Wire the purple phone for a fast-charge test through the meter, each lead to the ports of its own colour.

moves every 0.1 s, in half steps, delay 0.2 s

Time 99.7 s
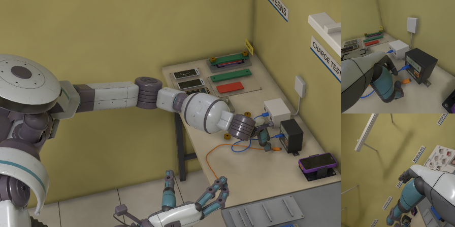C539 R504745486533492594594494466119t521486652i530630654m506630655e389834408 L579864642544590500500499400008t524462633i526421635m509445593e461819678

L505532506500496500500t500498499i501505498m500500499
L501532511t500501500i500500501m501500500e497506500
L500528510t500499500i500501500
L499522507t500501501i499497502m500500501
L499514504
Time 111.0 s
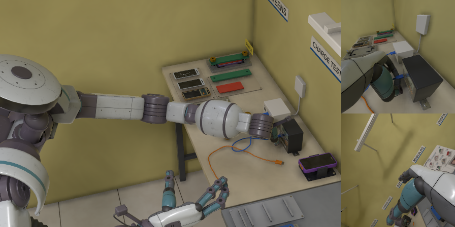C539 R504745486533492594594494466119t521486652i530630654m506630655e389834408 L586865652540591509523500403000t524456633i527429635m509445578e466825664

L504500501t502485492i503516491
Lt502484492
L508500499i503517491
L511500499i499517490
L512500497t504486494
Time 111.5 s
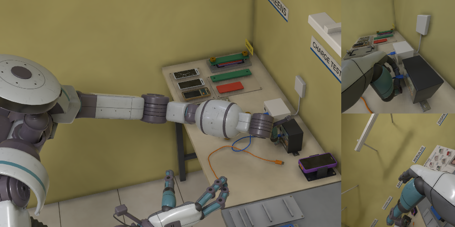C539 R504745487533492594594494466119t521486652i530630654m506630655e389834408 L586865652540591510524500403000t523454631i531429635m509445579e466825664

L511500499
L513500500
hold
hold
L508502496
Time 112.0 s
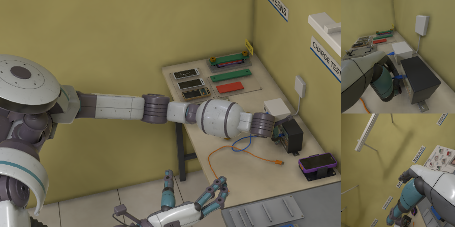C539 R504744487533492594594494466119t521486652i530630654m506630655e389834408 L588865653541591510524500403000t521454631i527429635m509445579e467824663

hold
hold
hold
hold
L509502495
L512504494
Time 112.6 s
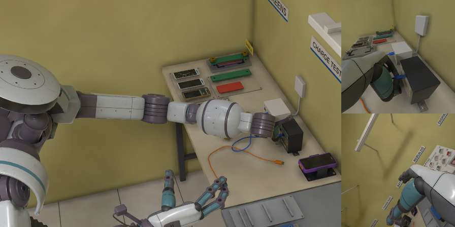C539 R504744487533492594594494466119t521486652i530630654m506630655e389834408 L588865652541591510524500403000t522454631i527429635m509445579e467824663

hold
L514502495
Lt506486494m500499499
Lt505485493
hold
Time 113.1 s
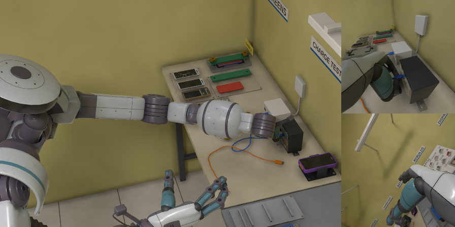C539 R504744487533491594594494466119t521486652i530630654m506630655e389834408 L588865652541591510524500403000t522454632i527428635m509444579e467824662

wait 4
L507502498t504486494i503517491
L502502497
L500500497t504488495i501516492
L498498496
L499500494i496515491
